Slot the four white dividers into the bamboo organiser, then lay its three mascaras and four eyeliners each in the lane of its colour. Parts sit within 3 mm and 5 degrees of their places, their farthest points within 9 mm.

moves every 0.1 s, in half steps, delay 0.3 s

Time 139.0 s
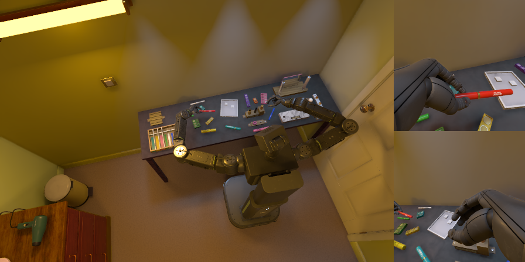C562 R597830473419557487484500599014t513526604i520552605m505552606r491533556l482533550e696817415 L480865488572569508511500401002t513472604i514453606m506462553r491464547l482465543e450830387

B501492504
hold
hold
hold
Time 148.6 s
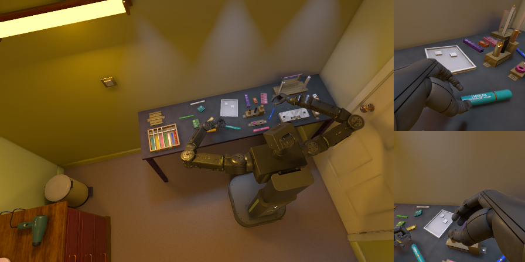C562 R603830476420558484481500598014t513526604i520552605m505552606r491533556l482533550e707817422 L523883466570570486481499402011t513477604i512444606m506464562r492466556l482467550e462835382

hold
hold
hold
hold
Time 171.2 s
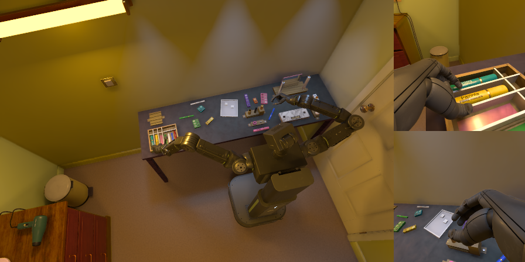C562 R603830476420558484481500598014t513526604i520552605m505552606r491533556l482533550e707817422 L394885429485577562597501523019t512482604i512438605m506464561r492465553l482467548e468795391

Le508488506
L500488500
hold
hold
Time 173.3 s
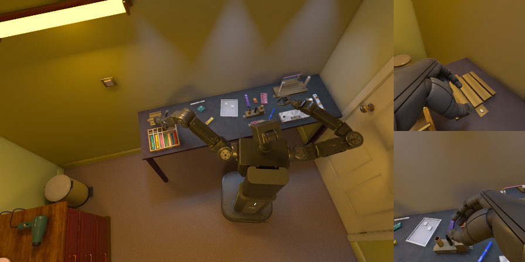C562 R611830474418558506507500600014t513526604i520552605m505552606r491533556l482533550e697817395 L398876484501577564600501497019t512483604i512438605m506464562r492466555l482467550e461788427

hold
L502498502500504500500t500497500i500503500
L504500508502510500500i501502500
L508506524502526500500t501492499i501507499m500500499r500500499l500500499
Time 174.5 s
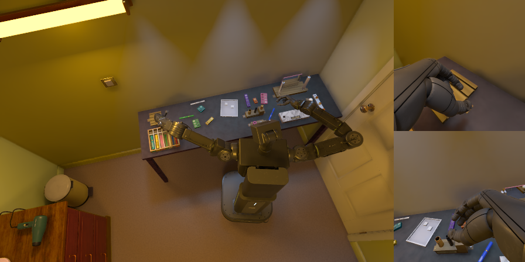C562 R611830475419558506507500600014t513526604i520552605m505552606r491533556l482533550e697817395 L401879491521576562595500469013t513478605i513442605m505464562r492466556l482467550e448799410

L540510527504542498500
L542504527504544498500
L552502521504554498500
L566506511506566496500
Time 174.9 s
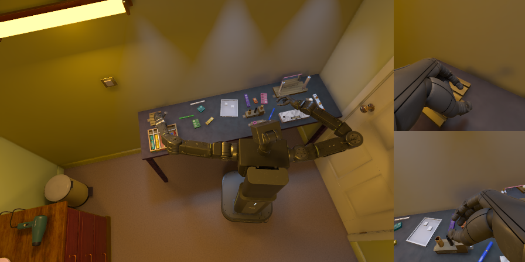C562 R610830474419558506507500600014t513526604i520552605m505552606r491533556l482533550e697817395 L402880493531575559588500453014t513479605i513442606m506464562r492466556l482467550e441817396

L584508501506576496500
L598510492508580494500
L606514482506576494500
L608518474504570494500
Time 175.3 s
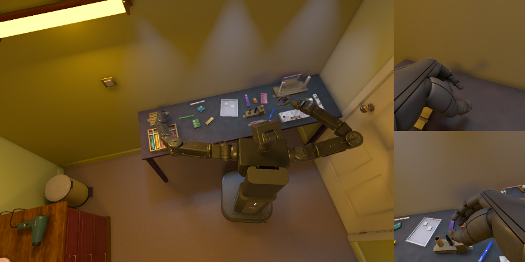C562 R611830475419558506507500600014t513526604i520552605m505552606r491533556l482533550e697817395 L412882497551573546567499426014t513479605i513442606m506464562r492466556l482467550e442827399

L588516475502554496500
L562512479500538498500
L536508487
L518504492500510500500
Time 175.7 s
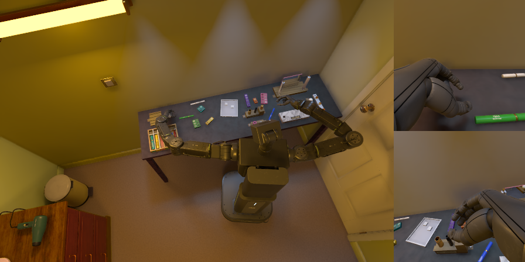C562 R611830475419558506507500600014t513526604i520552605m505552606r491533556l482533550e697817395 L428884494567570526536500407014t513479605i513442606m506464562r492466556l482467550e442831401

hold
hold
hold
hold
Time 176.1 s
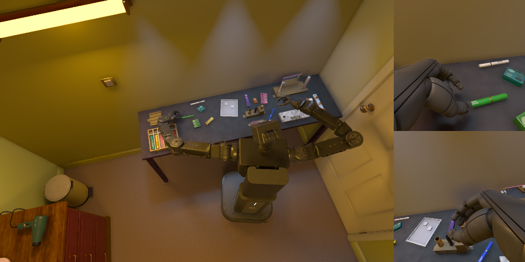C562 R611830475419558506507500600014t513526604i520552605m505552606r491533556l482533550e697817395 L436886492570570514520500402014t513479605i513442606m506464562r492466556l482467550e443832402

hold
hold
L502498496
hold
hold
L502496498
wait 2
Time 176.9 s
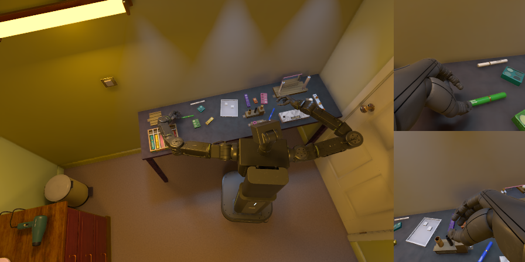C562 R611830475419558506507500600014t513526604i520552605m505552606r491533556l482533550e697817395 L436886491571569514519500402014t513479605i513442606m506464562r492466556l482467550e443832402

L500500498500502500500
L500506496
L502516496
L502526496500502500500e506528506
L500534498e510538508
L500536498e512540506
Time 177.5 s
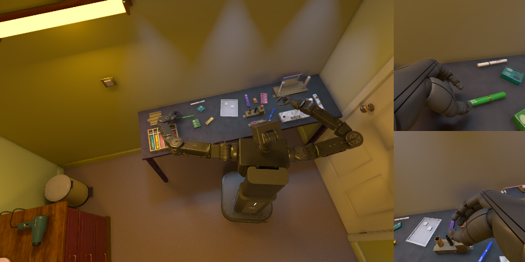C562 R611830475419558506507500600014t513526604i520552605m505552606r491533556l482533550e697817395 L436886491571569514519500402014t513479605i513442606m506464562r492466556l482467550e443833402

L500528498e510532504
L502518498
hold
hold
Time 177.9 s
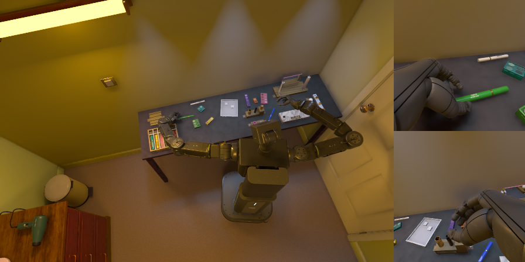C562 R611830475419558506507500600014t513526604i520552605m505552606r491533556l482533550e697817395 L436892491571569513518500402014t513479605i513442606m506464562r492466556l482467550e444839403

hold
L502500498
hold
Lt499495500i500506500
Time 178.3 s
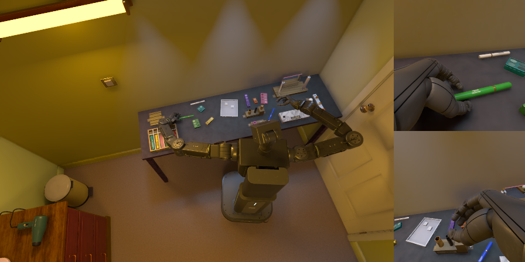C562 R611830475419558506507500600014t513526604i520552605m505552606r491533556l482533550e697817395 L436894491571569513518500402014t513479605i513442606m506464562r492466556l482467550e445840403

hold
Lt499494500i500506500
Lt499494500i500507500
Lt499494500i500507500
Lt499494500i501507500
Lt499498499i500505499
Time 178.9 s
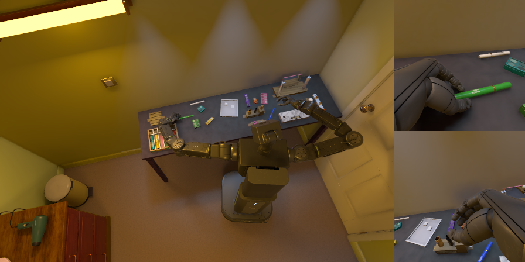C562 R611830475419558506507500600014t513526604i520552605m505552606r491533556l482533550e697817395 L436894491571569513518500402007t514475605i513447606m506464562r492466556l482467550e445840403

Lt500493498i502509497m500500499r500500499l501500499
Lt500490496i502512495m500500497r500500497l501500498
Lt500489496i502511496
Lt500488496i502511496m500500497l500500498
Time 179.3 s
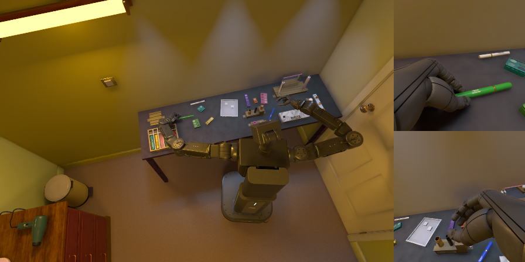C562 R611830475419558506507500600014t513526604i520552605m505552606r491533556l482533550e697817395 L436894491571569513518500402003t514472605i513451607m506464562r492466556l482467550e445840403

Lt499490497i501510497m500500497r500500498l500500498
Li501509498r500500498
Li501510497m500500497r500500498l500500498
Lt500489497i501511496r500500498
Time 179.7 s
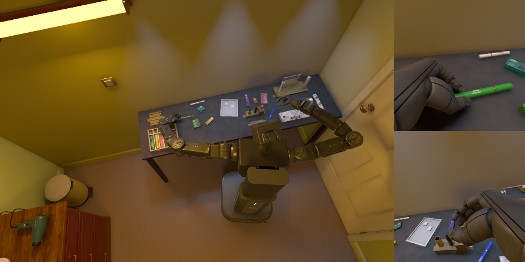C562 R611830475419558506507500600014t513526604i520552605m505552606r491533556l482533550e697817395 L436894491571569513518500402002t514472605i514452606m506463558r492466553l482467547e445840403

L500500498t500488497m500500497r500500498l500500498
Lr500500498
Li502511496r500499498l500499498
Lm500499498
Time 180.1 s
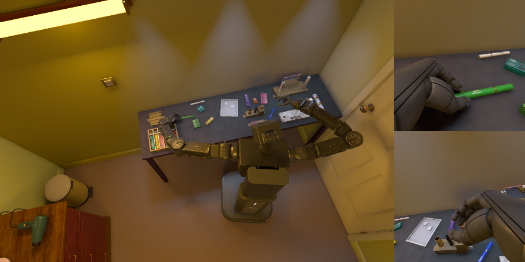C562 R611830475419558506507500600014t513526604i520552605m505552606r491533556l482533550e697817395 L436894491571569513518500402002t514472605i513452606m506463556r492466551l482467546e445840403

L500496498
L500488498
L502470498t500490497i502510497r499499499l500499499e494488490
L502452496t500493498i501507498m500500501l500499500e490478486
L500448494500498500500t501493498m500500502r499499501l500500501e490472480
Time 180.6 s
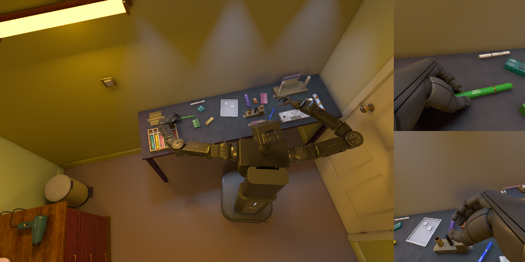C562 R611830475419558506507500600014t513526604i520552605m505552606r491533556l482533550e697817395 L436894491571569513518500402002t514472605i513452606m506462553r492465548l482466544e445840403

L498456490500494500500m500501503r500500502l500501502e488468478
L496464488m500501503
L494470486500492500500
L492470482502492500500e490450480
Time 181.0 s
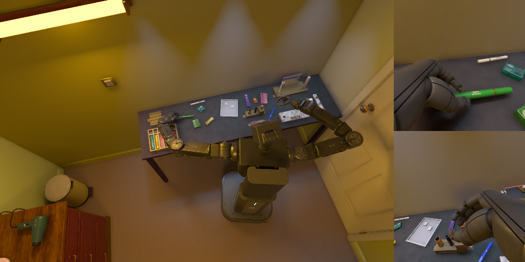C562 R611830475419558506507500600014t513526604i520552605m505552606r491533556l482533550e697817395 L436888491571569513518500402002t513472605i514451606m506462554r491465548l482465543e443837401

L500474486500492498500e490458486
L516482486500494496500e497514464
L504482476500484498500e503568432
L485482462500476502500e507580412
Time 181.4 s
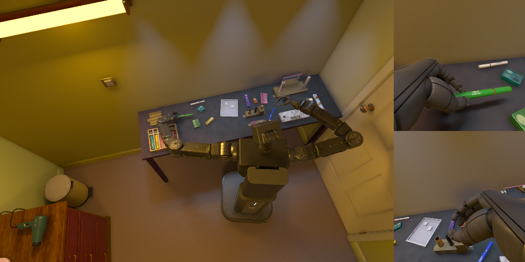C562 R611830475419558506507500600014t513526604i520552605m505552606r491533556l482533550e697817395 L434883489570569516522500403002t513472605i513451606m506463556r492465550l482466545e442830398

L467474453502468504500
L471474454502468502500t502491497i501508497r500500501l501500501
L473478442500458500500t502490497i501509497l501500500e518538404
L471482424500444500500t502489497i502510497m500500499r500500499e532548381
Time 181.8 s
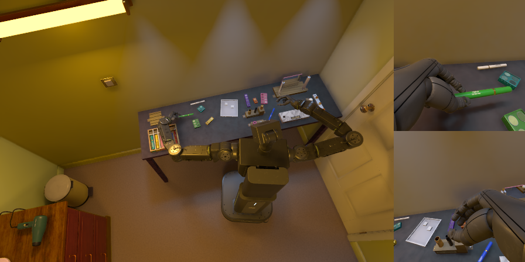C562 R611830475419558506507500600014t513526604i520552605m505552606r491533556l482533550e697817395 L436881486570569520529499404002t513472605i513451606m506463556r492465550l482466545e442836389

L466484403500430500500i502511497m500499498l500500499e546556367
L464482395502424502500t501488497i502512496m500500498r500500498l500500498e560560369
L464482393502420502500m500500498r500499498e574572387
L464482395502420500500m500500498l500499499e585590411
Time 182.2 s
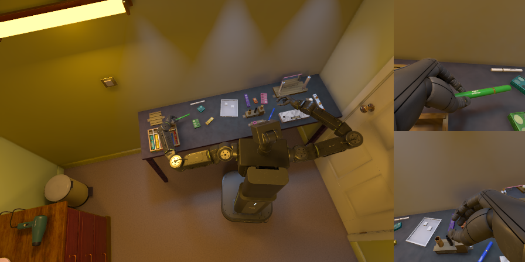C562 R611830475419558506507500600014t513526604i520552605m505552606r491533556l482533550e697817395 L430878476561569538554499416002t514471605i513451606m506463556r492465550l482466545e446845368

L464486397502418500500e589592433
L464488399502418500500e585582449
L466490399500418500500
L466490401500420498500
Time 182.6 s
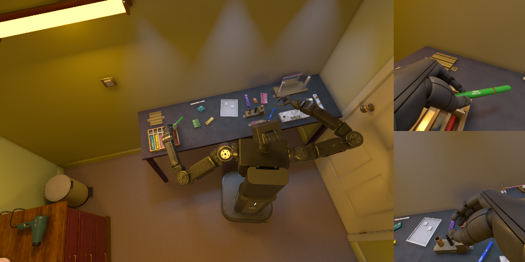C562 R611830475419558506507500600014t513526604i520552605m505552606r491533556l482533550e697817395 L424875461541570559582500443002t513472605i513452606m506463554r492464548l482466543e455854354

L468500405500424498500
L469512413500432498500
L477528432500448500500
L485542454500466500500
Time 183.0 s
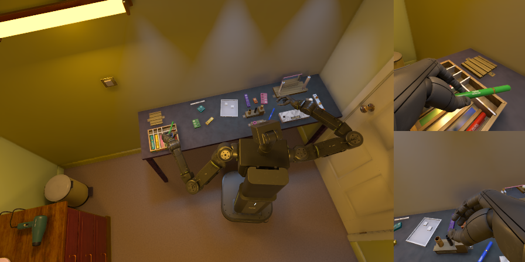C562 R611830475419558506507500600014t513526604i520552605m505552606r491533556l482533550e697817395 L417873445511569571599500485002t513472605i513452606m506463553r492464548l482465543e469866346

L492542478
L496532490498492498500t502491497i501508497
L498518498t502493498i501506498m500500501r500500501
Lm500500502r500501501l501501501
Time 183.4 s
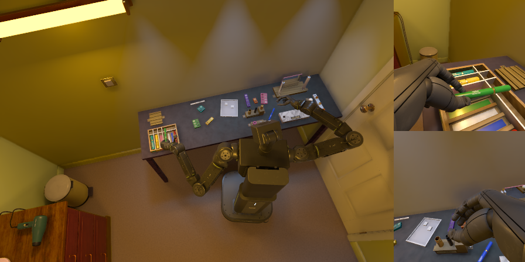C562 R611830475419558506507500600014t513526604i520552605m505552606r491533556l482533550e697817395 L412877432486569571598500519002t513472605i513452606m506463553r492464548l482465543e479875345

L500504500500500500500t501493498i501507498m500500503r500501502l501501502
Lt500493498
hold
hold
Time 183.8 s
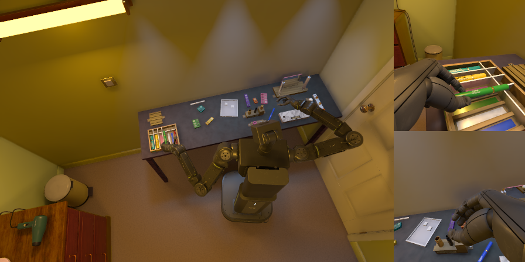C562 R611830475419558506507500600014t513526604i520552605m505552606r491533556l482533550e697817395 L411880432485569570598500521002t514472605i513451606m506463554r492464548l482465544e480876346

hold
hold
hold
hold
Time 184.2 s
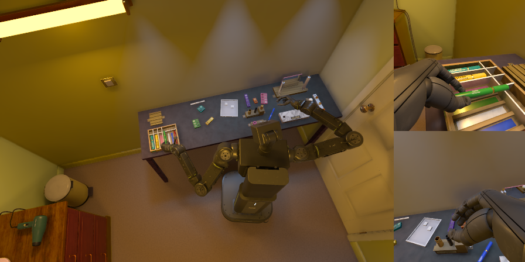C562 R611830475419558506507500600014t513526604i520552605m505552606r491533556l482533550e697817395 L411881432485569571598500521002t514472605i513451606m506463556r492465550l482466545e480876346

L500502498
L498502498498500500500
L498506498494500498500e488488498
L498510498488502496500
L498514500486502494500
L498516502484500492500
L498516506484500492500
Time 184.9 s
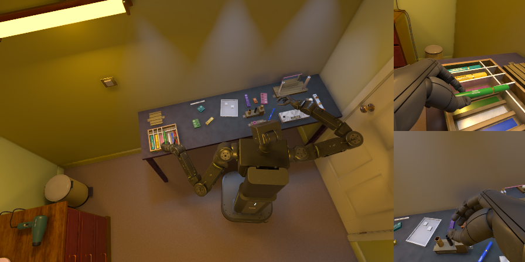C562 R611830475419558506507500600014t513526604i520552605m505552606r491533556l482533550e697817395 L411882431486571569598499521002t514472605i513451606m506463556r492465550l482466545e479875345

L498516506484500492500
L498512506488500494500
L498506504492500496500
L500502502
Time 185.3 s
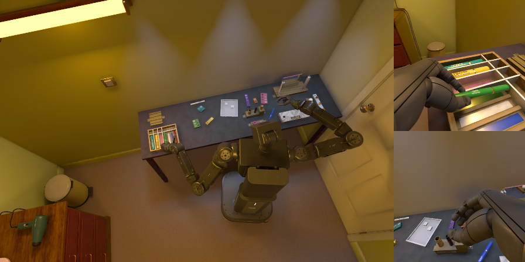C562 R611830475419558506507500600014t513526604i520552605m505552606r491533556l482533550e697817395 L411885432490578562598497521002t514472605i513451606m506463556r492465550l482466545e475873347

L500500500498500500500
hold
hold
Lt500495498i501506498m500500501r500500501
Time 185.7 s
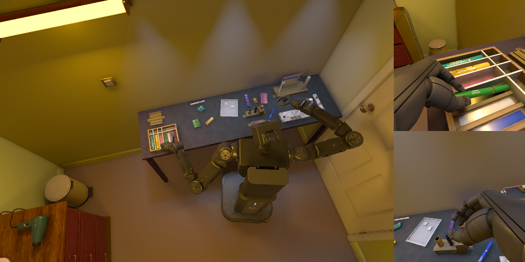C562 R611830475419558506507500600014t513526604i520552605m505552606r491533556l482533550e697817395 L411886433491580559598496521002t514472605i513451606m506463556r492465550l482466545e473872348

Lt500498500i500502500r500500501
Lt500501500i500499500m500500499r500500499
Lt500501500i500498500m500500499r500500499
Lt500502500
Lt500502500i499497500
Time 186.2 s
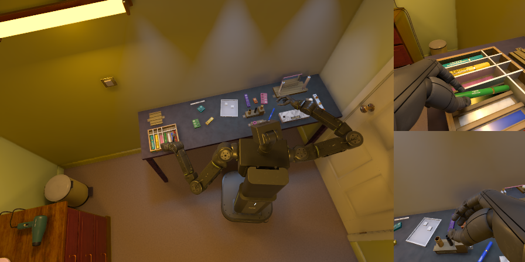C562 R611830475419558506507500600014t513526604i520552605m505552606r491533556l482533550e697817395 L411886433491580559598496521003t514473605i513450607m506463557r492465551l482466545e473872348

Lt500505500i499494500m500500501r500500501l500500501
Li500494499m500501503r500501502
Lt500503499r500501504l500500502
Lt499501499i500495499m500501503r500501504l500500502
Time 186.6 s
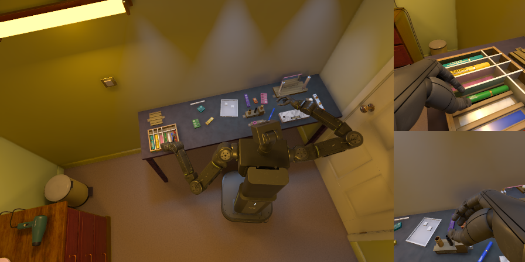C562 R611830475419558506507500600014t513526604i520552605m505552606r491533556l482533550e697817395 L411886433491580559598496521006t514475605i513448606m506463556r492465550l482466545e473872348

Lm499501503
Lt499500500m499500502l500500501
Li499499500m500500502r500500501l500500501
L500492498
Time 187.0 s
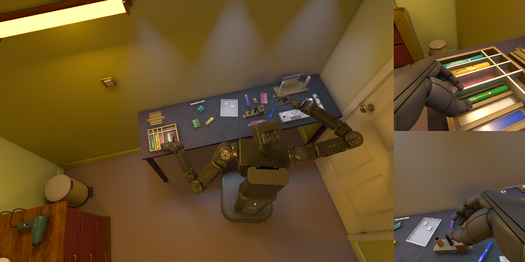C562 R611830475419558506507500600014t513526604i520552605m505552606r491533556l482533550e697817395 L411886433491580559598496521012t513478604i513443605m506464559r492466554l482466548e473872348

L502486502
L510476514500506500500i500501501m500499501l500501502
L519472534502514500500
L535478565504528502500i500502500e474488520
L550490593506542502500e468488527
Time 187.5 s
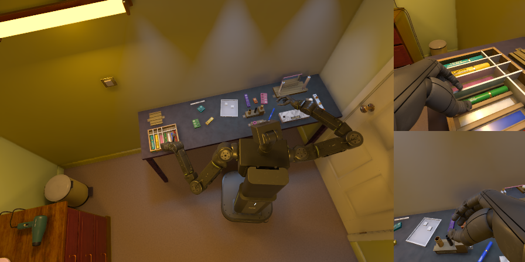C562 R611830475419558506507500600014t513526604i520552605m505552606r491533556l482533550e697817395 L411885433491580559598496521013t513478605i512442605m506464561r492466555l482466549e473872348

L560498613506552502500e463486535
L566504623506560500500e459486545
L568504627508562500500e455482551
L570506627508564500500e451478559
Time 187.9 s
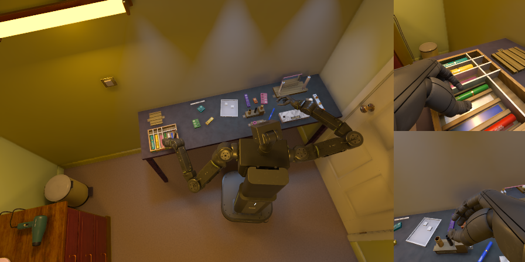C562 R611830475419558506507500600014t513526604i520552605m505552606r491533556l482533550e697817395 L417881444500579561600497504012t513478605i512443605m506463562r492466555l482467550e467870352

L570506627508564500500e447472567
L570504629510564498500e445464577
L570504629508564496500e443454587
L570504631508562496500e442444599
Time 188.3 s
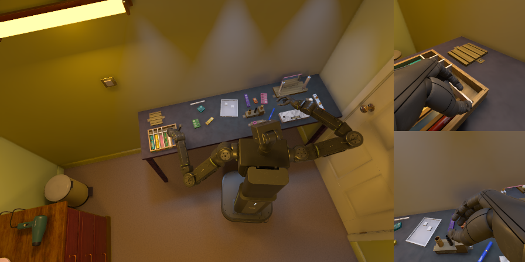C562 R611830475419558506507500600014t513526604i520552605m505552606r491533556l482533550e697817395 L429883465521577560595498470012t513478605i512444605m506463562r492466555l482467550e460866362

L570504631508562496500e446436611
L568504629508562496500e458436625
L564504627508560496500e478452636
L558504627508558496500e512494648
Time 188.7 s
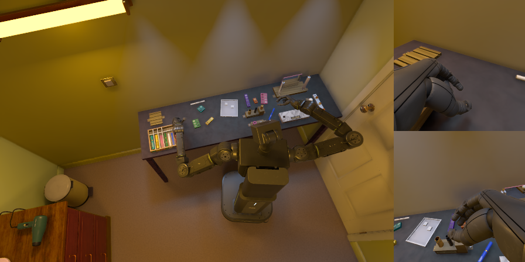C562 R611830475419558506507500600014t513526604i520552605m505552606r491533556l482533550e697817395 L439884484540575553581498442012t513478605i512444605m506463562r492466555l482467550e452861373

L554504623508554496500
L556504615506550496500
L553502589506540498500
L541500559504526498500
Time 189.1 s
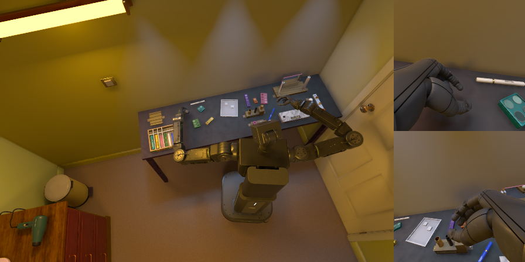C562 R611830475419558506507500600014t513526604i520552605m505552606r491533556l482533550e697817395 L451885505558572538556498417012t513478605i512444605m506463562r492466555l482467550e448854394

L526498530
hold
L504498502
hold
